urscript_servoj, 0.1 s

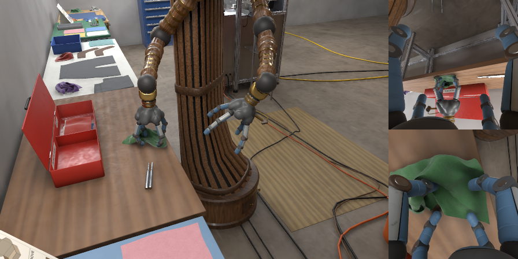R joints 10 -47 56 109 35 -83 -41, -90 -582 872, -7 3 -100, 93 -35 -7, 89, tips 0 -52 179, 52 0 179, 0 57 178, -52 0 179. L joints -54 48 -37 34 63 -77 -139, 244 -494 943, -53 -20 -82, 79 -46 -40, 195, tips 0 109 179, 110 0 179, 0 -110 179, -110 0 179. Torso joints 601. Base. Camera 654 -1505 1599, -42 75 -51, 88 47 -3
servoj([0.1773, -0.8251, 0.9695, 1.9032, 0.6117, -1.4519, -0.7217]) # right
rq_move(139) # right
set_thumb([0.000, -0.052, 0.179]) # right
set_index([0.052, 0.000, 0.179]) # right
set_middle([0.000, 0.057, 0.178]) # right
set_ring([-0.052, 0.000, 0.179]) # right
servoj([-0.9420, 0.8350, -0.6390, 0.5996, 1.0940, -1.3418, -2.4251]) # left
rq_move(0) # left
set_thumb([0.000, 0.109, 0.179]) # left
set_index([0.110, 0.000, 0.179]) # left
set_middle([0.000, -0.110, 0.179]) # left
set_ring([-0.110, 0.000, 0.179]) # left
set_torso([0.601])
set_base([0.000, 0.000, 0.0000])

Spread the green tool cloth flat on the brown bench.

servoj([0.1799, -0.8206, 0.9640, 1.8981, 0.5984, -1.4459, -0.7123]) # right
rq_move(112) # right
set_thumb([0.000, -0.059, 0.179]) # right
set_index([0.058, 0.000, 0.179]) # right
set_middle([0.000, 0.074, 0.180]) # right
set_ring([-0.058, 0.000, 0.179]) # right
servoj([-0.9425, 0.8360, -0.6389, 0.5985, 1.0942, -1.3420, -2.4251]) # left
set_base([0.000, 0.000, -0.0001])
